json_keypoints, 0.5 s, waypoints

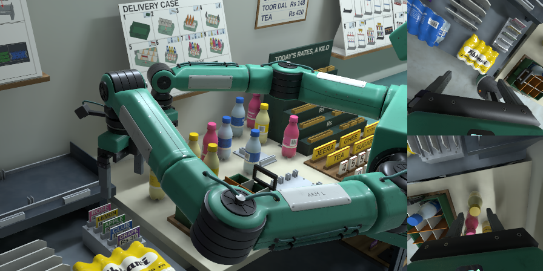R 757 14 179, -1 0 -100, 94 -34 -1, 54. L 601 421 308, 0 0 -100, 0 -100 0, 110. Base. Camera 30 1241 901, 39 -81 -43, -89 -46 7
{"right": {"points": [758.0, 14.1, 299.5, 722.5, 26.6, 179.7, 791.9, 1.5, 179.3]}, "left": {"points": [601.1, 422.0, 428.4, 600.6, 356.4, 308.7, 600.6, 486.4, 308.1]}, "base": [0.0, 0.0, 0.000]}

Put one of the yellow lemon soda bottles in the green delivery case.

{"right": {"points": [756.6, 13.2, 273.3, 720.9, 25.8, 153.6, 790.4, 1.2, 153.1]}, "left": {"points": [600.7, 420.4, 428.7, 600.6, 355.5, 308.7, 600.5, 485.5, 308.8]}, "base": [0.1, 0.0, 0.001]}
